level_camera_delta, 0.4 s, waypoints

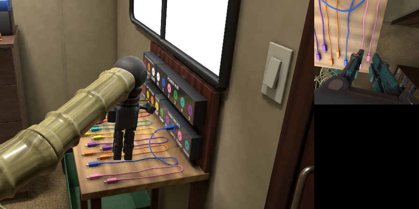R -75 508 816, -8 100 -1, 17 0 -99, 26. Camera 1366, 2 41 91, 100 -4 0

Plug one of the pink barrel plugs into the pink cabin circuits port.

R496550492500484499500
